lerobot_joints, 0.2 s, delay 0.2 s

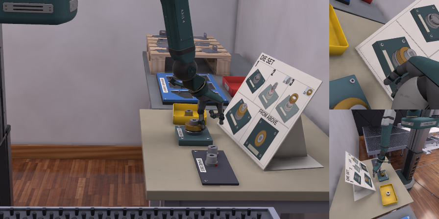R joints -27 86 81 -27 1, 576 277 54, 5 3 -100, 90 44 6, 41, tips 6 12 123, 15 92 125, 7 44 74. Torso joints 942. Camera 253 -1343 600, 10 95 -29, 100 -9 4
{"j1.pos": -26.7, "j2.pos": 86.0, "j3.pos": 80.7, "j4.pos": -27.0, "j5.pos": 0.9, "grip.pos": 42, "thumb_x.pos": 5.6, "thumb_y.pos": 12.1, "thumb_z.pos": 123.3, "index_x.pos": 15.0, "index_y.pos": 92.0, "index_z.pos": 125.3, "middle_x.pos": 6.5, "middle_y.pos": 43.6, "middle_z.pos": 74.3, "t1.pos": 942.2}

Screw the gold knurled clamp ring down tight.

{"j1.pos": -26.2, "j2.pos": 87.5, "j3.pos": 90.1, "j4.pos": -44.7, "j5.pos": 29.5, "grip.pos": 58, "thumb_x.pos": 10.6, "thumb_y.pos": -3.7, "thumb_z.pos": 122.9, "index_x.pos": 15.1, "index_y.pos": 92.0, "index_z.pos": 125.3, "middle_x.pos": 6.5, "middle_y.pos": 43.6, "middle_z.pos": 74.4, "t1.pos": 942.2}
